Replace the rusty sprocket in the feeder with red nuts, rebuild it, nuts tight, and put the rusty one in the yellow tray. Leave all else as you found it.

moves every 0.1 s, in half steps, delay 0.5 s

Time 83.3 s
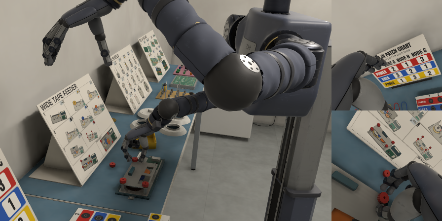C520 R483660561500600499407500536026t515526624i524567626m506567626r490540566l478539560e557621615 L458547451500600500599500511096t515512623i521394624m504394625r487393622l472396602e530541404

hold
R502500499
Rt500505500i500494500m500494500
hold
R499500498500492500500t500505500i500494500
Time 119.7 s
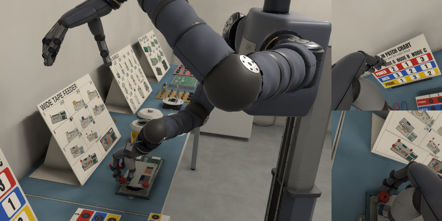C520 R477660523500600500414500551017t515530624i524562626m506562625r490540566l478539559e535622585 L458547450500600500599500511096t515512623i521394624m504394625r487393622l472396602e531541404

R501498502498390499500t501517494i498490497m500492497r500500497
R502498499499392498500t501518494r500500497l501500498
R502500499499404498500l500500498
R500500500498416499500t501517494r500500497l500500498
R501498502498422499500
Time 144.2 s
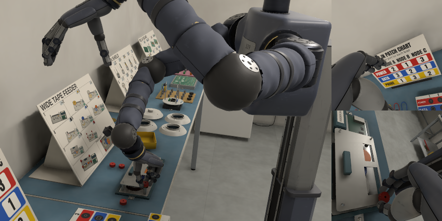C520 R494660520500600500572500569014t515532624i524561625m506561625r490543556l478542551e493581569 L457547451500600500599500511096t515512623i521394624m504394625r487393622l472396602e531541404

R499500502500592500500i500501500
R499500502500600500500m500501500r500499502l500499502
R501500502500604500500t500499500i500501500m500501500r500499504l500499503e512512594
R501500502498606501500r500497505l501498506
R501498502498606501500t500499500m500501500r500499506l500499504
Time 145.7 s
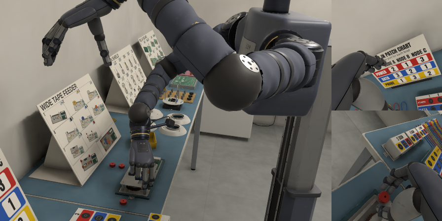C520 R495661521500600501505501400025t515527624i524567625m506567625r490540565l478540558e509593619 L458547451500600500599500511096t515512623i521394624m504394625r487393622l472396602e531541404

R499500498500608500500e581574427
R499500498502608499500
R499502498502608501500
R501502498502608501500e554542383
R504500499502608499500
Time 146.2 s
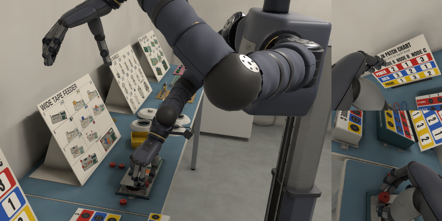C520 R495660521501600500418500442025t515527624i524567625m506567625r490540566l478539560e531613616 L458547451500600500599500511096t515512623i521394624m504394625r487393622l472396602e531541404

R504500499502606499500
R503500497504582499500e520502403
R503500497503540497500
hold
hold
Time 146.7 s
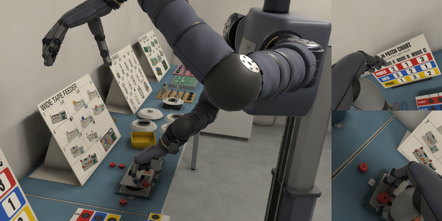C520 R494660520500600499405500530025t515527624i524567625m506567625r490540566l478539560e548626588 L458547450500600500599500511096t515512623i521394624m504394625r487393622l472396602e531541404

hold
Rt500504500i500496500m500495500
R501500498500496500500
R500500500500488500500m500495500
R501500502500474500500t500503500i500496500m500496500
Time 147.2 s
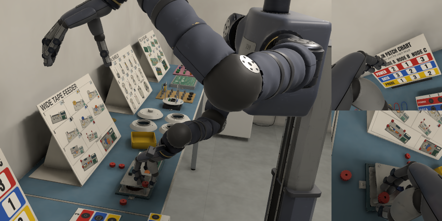C520 R495660520500600500422500563025t515527624i524567625m506567625r490540566l478539560e551626575 L457547450500600500599500511096t515512623i521394624m504394625r487393622l472396602e531541404

R501500502500450500500t500501500i499500500m500499499
R501500502500426500500t500507498i499497499m500497498r500500498l501501498e476494584
R500500500500408500500t500508498m500497498r500500497
R500500500498396501500t500509497i499495499m500496499l501500497e454472615
R500498500498392501500t500511496i499495498m500495498r500500497l501500497
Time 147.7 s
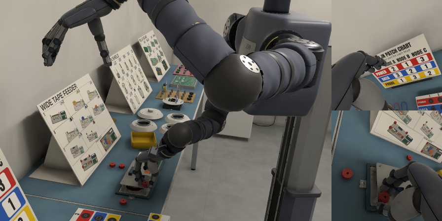C520 R495660520500600500416500555017t515531624i524563625m506562626r490540566l478539560e550626579 L458547450500600500599500511096t515512623i521394624m504394625r487393622l472396602e531541404

R500498500498392499500t500513496i499494498m500494498r500500497e432442605
R500500500499390498500t500514495i499493497m500493497l500500498
R500498500499390498500t501516495i499492498r500500497l500500498
R500498500498396499500t501517494i499491497m500492496l500500498
R502500499498402499500r500501497l500501498
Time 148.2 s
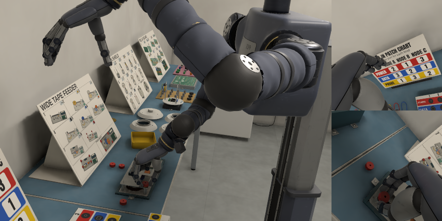C520 R495660521500600501404500471015t516533624i523563625m506561625r490540563l479539557e540620605 L458547451500600500599500511096t515512623i521394624m504394625r487393622l472396602e531541404

R502498499499408498500m500492497l500501498
R500498500499414498500
R500500500499416498500r499501498l500501498e434444467
R502498499499414498500
R502498499499412498500t500513496i499493498m499494498l500501499
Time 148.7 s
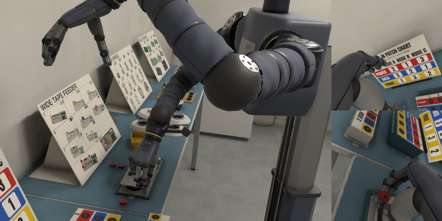C520 R495661521499600501473501404013t515533623i523562625m506561624r490540559l479540553e517600621 L457547451500600500599500511096t515512623i521394624m504394625r487393622l472396602e531541404

R502498499499406498500t500510497i499495499m499495498r500502499
R502498499499398498500t500511496i499494498
R502498499500392500500e466488404
R502498499500390500500t500513496i499492498m500493498
R502498499500390500500i499493498
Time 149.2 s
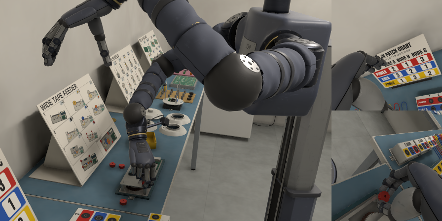C520 R494661521499600501552501414013t515533623i524562625m506561625r490542556l478541551e501587611 L458547450500600500599500511096t515512623i521394624m504394625r487393622l472396602e531541404

R502498499500390500500t501515496e487480402
R502500499500390500500t501517494i499492497m500493497
R502500499501390502500t501520493i499491497e494472419
R502498499501420502500t501519493
R500498500502464499500m500493497
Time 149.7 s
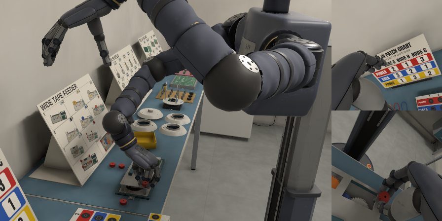C520 R494660520500600499600500498014t515532624i524561625m505560625r490543556l478542551e494585586 L457547450500600500599500511096t515512623i521394624m504394625r487393622l472396602e531541404

Rt500516495i498493498m501494498
Rt499512496i498494498m501495498
hold
Ri499494498
Rt500509498i500496499m500496499
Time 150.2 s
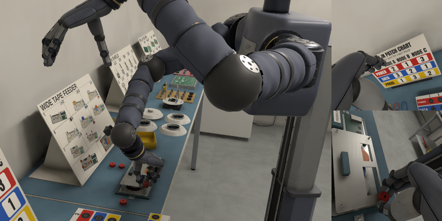C520 R494660520501600500572500569013t515533624i524561625m505560625r490543556l478542551e492580569 L458547450500600500599500511096t515512623i521394624m504394625r487393622l472396602e531541404

R501500502501502502500t500503500i500499500m500499500
R501500502499508502500t500499500i500501500m500501500
R501500502498524501500t500498500i500502500m500502500
R501500502500542500500t500497500i500504500m500503500e498504523
R500500500500566500500t500497500m500504500
R499500502500586500500i500502500
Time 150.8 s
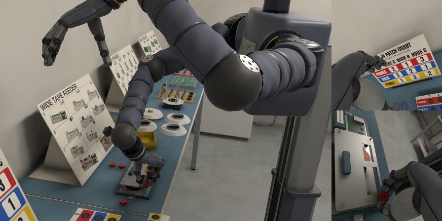C520 R494660520501600500572499569014t515532624i524562625m506561625r490543556l478542551e492580569 L458547450500600500599500511096t515512623i521394624m504394625r487393622l472396602e531541404

R501500502499596498500m500503500r500499502l500499501e504516580
R501500502498602501500t500499500i500501500r500498506l501498505
R501500502498606501500r500498504l500499504e516514601
R501498502498606501500r500499507l500499503
R502500501500606500500r500499505l501498503e525504597
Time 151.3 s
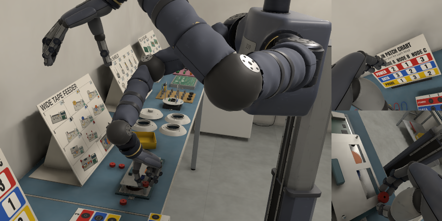C520 R494660520499600500594500535022t515528624i524566625m506565625r490543556l478542551e492582578 L458547450500600500599500511096t515512623i521394624m504394625r487393622l472396602e531541404

R502500499500604500500r500499505l501498503
R502500499498598501500t500499500r500500502e534508578
R504500499498590501500r500500501e554534566
R504498499498586501500l500501501e569556553
R502500499498584501500
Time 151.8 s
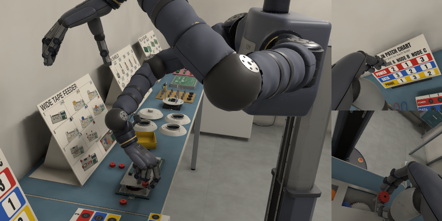C520 R494660521499600501581501441025t515527624i524567625m506567626r490541562l478540555e497585604 L457547451500600500599500511096t515512623i521394624m504394625r487393622l472396602e531541404

R502500499501584502500l500501501
R503500497501590502500
R501500498501598502500l500500501
R499500498501604502500
R499500498501606502500
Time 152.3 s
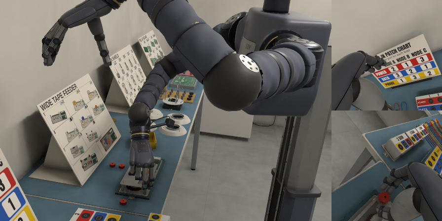C520 R495660521500600500505500400026t515526624i524567625m506567626r490540566l479538558e511594620 L458547451500600500599500511096t515512623i521394624m504394625r487393622l472396602e531541404

R502500499501608502500
R501500498502608501500
R501500498502608501500e561548387
R501500498502608499500
R501500498502606499500
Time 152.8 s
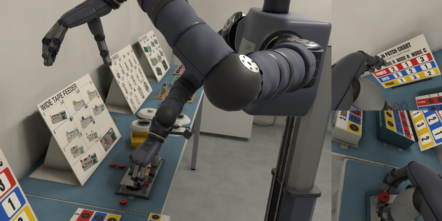C520 R495660521501600500424500434026t515526624i524567625m506567626r490540566l478539560e533614614 L458547451500600500599500511096t515512623i521394624m504394625r487393622l472396602e531541404

R503500497504598499500e527506382
R505498496504562499500
R503498497502522499500
hold
hold
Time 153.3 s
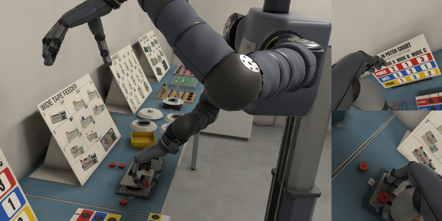C520 R494660521500600499408501539026t515526624i524567625m506567626r490540566l478539560e550626585 L458547450500600500599500511096t515512623i521394624m504394625r487393622l472396602e531541404

Rt500504500i500496500m500495500
R499500498500496500500t500505500
R499500498500486500500i500496500m500494500
R500500500500474500500t500504500i500496500
R501500502500450500500t501503499i500499500m500498499
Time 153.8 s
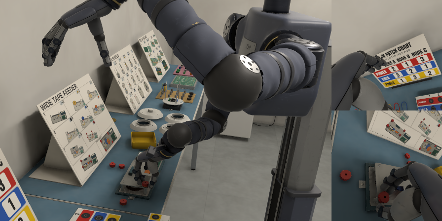C520 R495660520500600500422500563026t515526624i524567625m506567626r490540566l478539560e551626575 L458547450500600500599500511096t515512623i521394624m504394625r487393622l472396602e531541404

R501500502500426500500t501508498i499497499m500496498r500500498l501501498e476496584
R500500500500408500500t501513496i499495498m499493497r500500497
R500498500500396500500t500514496i499494498l501501497e452472616
R500498500498392501500t500515495i499493498m500493497r500500497
R500500500498392499500t500517494i499492497m500492496r500500497l500500498e433442606
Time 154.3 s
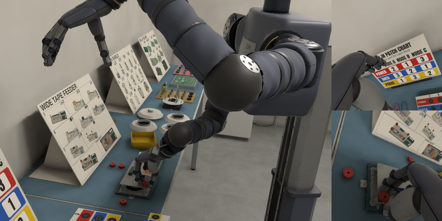C520 R495660520500600500410500544016t515531624i524562625m506562626r490540566l478539560e550626582 L458547450500600500599500511096t515512623i521394624m504394625r487393622l472396602e531541404

R500498500499390498500t500518493l500500498
R500498500499390498500t500517494m500491496r500500497l500500498
R500498500498396499500l500501498
R500498500498402499500r500501497l500501498
R500498500499408498500
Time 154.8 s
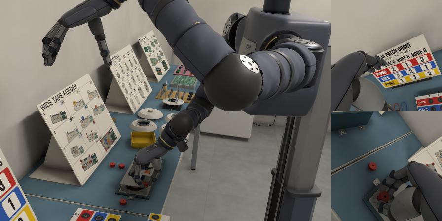C520 R495660521500600501408500461014t516533624i524562625m506561625r490540562l479540556e536617611 L458547451500600500599500511096t515512623i521394624m504394625r487393622l472396602e531541404

R500498500499414498500t500516494r500501498l500501498
R500498500499416498500t499511496i499495499m500493497r500501498l500501498e432444467
R500498500499414498500t499512496
R500498500499412498500t499510497m500494498r499501499
R502498499499406498500r499501499
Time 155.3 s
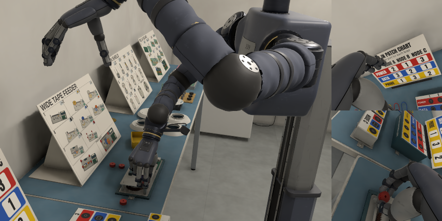C520 R495660521499600501481501402013t516533624i524561624m506561625r490541558l479541553e513596620 L457547451500600500599500511096t515512623i521394624m504394625r487393622l472396602e531541404

R501498498499398498500
R499500498500392500500e468488403
R499498498500390500500t500511496i499496498r500501500
R502498499500390500500t500514496i499495498m499493497
R502500499500390500500t501516495i498494498m499492496e485480404
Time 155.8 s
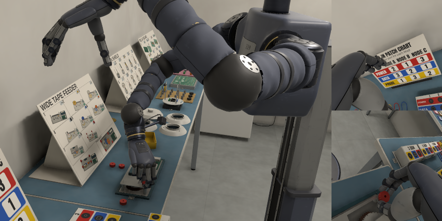C520 R494660521499600501567501425014t515533624i524561625m507562625r490542556l478542551e499588607 L457547450500600500599500511096t515512623i521394624m504394625r487393622l472396602e531541404

R502498499500390500500t501518494i498493498m499491496
R502498499501390502500e492470419
R502498499501420502500t501519493i499490497m500490496
R502498499502464501500t500519493
Rt499512496i499493498m501494498
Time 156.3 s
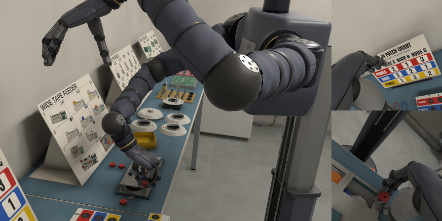C520 R494660520500600499600500509014t515532624i524561624m506561625r490543556l478542551e493584581 L457547450500600500599500511096t515512623i521394624m504394625r487393622l472396602e531541404

hold
Ri499494499
Rt500506499i500497500m500497499
R500500500500502500500t501500500i501500500m499500500
R500500500500516500500t500499500i500502500m499501500
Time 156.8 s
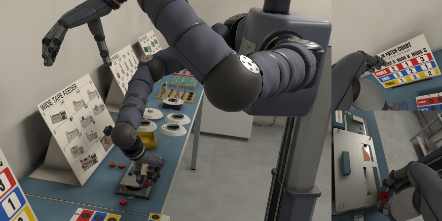C520 R494660520500600500572500570013t515533624i524561625m506560625r490543556l478542551e492580569 L458547450500600500599500511096t515512623i521394624m504394625r487393622l472396602e531541404

R501500502498534501500t500498499i500503499m500503499
R501500502498554501500t500497499i499504499m500504499e498506536
R501500502500576500500t500497500i500503500
R500500500500592500500m500503500r500500501l500500501
R501500502498600499500r500497503l501498503e506516586
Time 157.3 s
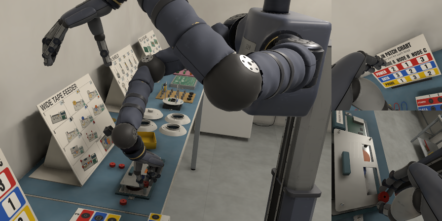C520 R495660520500600500574500568016t515531624i525562626m506561626r490543556l478542551e492580570 L458547450500600500599500511096t515512623i521394624m504394625r487393622l472396602e531541404

R501500502498604501500i500501500r500498506l501497504
R501500502500606500500t500499500r500500505l500499504
R501500502498606501500i499501500m500501500r500500503l500499502e526510601
R501500502498606501500r500500502l500500502
R502498501498602501500r500500502
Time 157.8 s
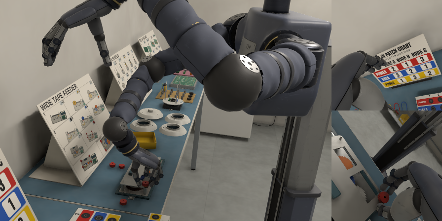C520 R494660520500600500600500507024t515527624i524566625m506566625r490543556l478542552e493584585 L458547450500600500599500511096t515512623i521394624m504394625r487393622l472396602e531541404

R504498501498594501500r500500502l501500502e541518572
R504500499498588501500r500500502e562548557
R502500499500586500500r500500502l500500502e570558542
R502500499500586500500
R502500499501590502500r500499501l500500501
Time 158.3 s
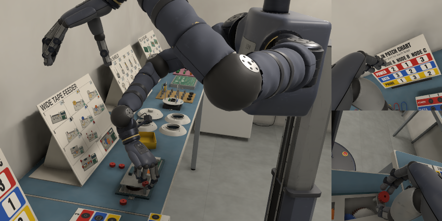C520 R494660521500600501560501420026t515526624i523567625m506567625r490541562l478539556e500586611 L458547451500600500599500511096t515512623i521394624m504394625r487393622l472396602e531541404

R501500498501596502500r500499501
R501500498501602502500
R501500498501606502500
R499500498501608502500
R499500498501608502500
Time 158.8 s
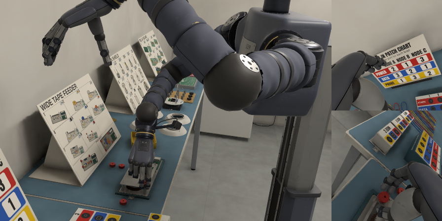C520 R495660521501600501471501404026t515526624i523567625m506567625r490541565l478539559e517600621 L458547451500600500599500511096t515512623i521394624m504394625r487393622l472396602e531541404

R502502499502608501500e565552392
R501500498502608499500
R501500498502606499500
R503500497504606499500e528510378
R505500496504578499500e502500412
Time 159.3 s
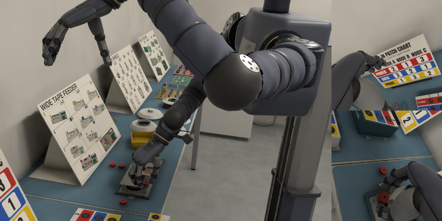C520 R495660521500600499407500462026t515526624i523567625m506568625r490540566l478539559e541621606 L458547451500600500599500511096t515512623i521394624m504394625r487393622l472396602e531541404

R503498497502536499500
hold
hold
hold
Rt500504500i500496500m500496500
